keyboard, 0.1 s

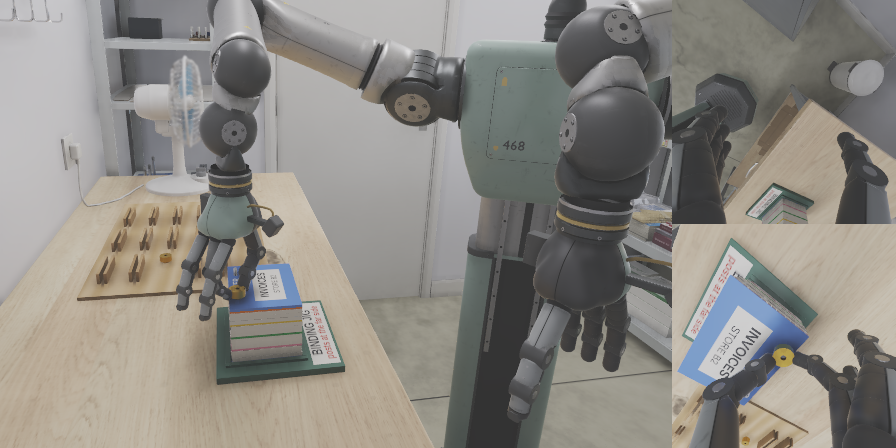R -139 361 708, 0 100 0, -57 0 -82, 16, tips 0 -18 144, 23 78 145, 0 15 146, -23 78 145. L 228 308 438, -1 100 -1, -74 -2 -67, 126, tips 0 73 145, 23 -71 147, 0 -71 147, -23 -71 147. Base. Camera 485, 1 34 94, 100 -3 0

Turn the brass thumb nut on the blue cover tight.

R> r1 x15 thumb 0 -10 6 middle 0 15 11 L> x1
